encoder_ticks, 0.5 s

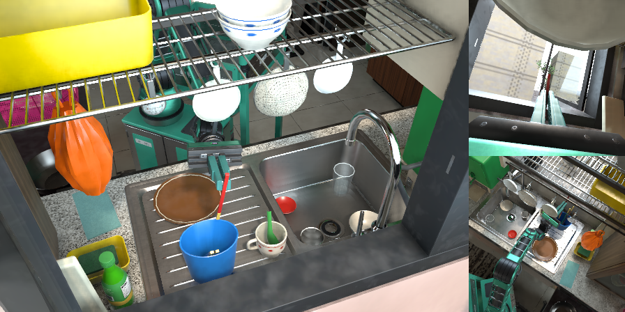R joints -56 30 -3 103 30 -55 -165, 841 546 1170, 77 59 26, 58 -81 10, 7. Camera 1413 881 1835, -66 -35 -66, -45 89 -3
1406,2388,2018,3220,2385,1422,173,7

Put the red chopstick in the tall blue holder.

1368,2432,1943,3216,2381,1380,226,0
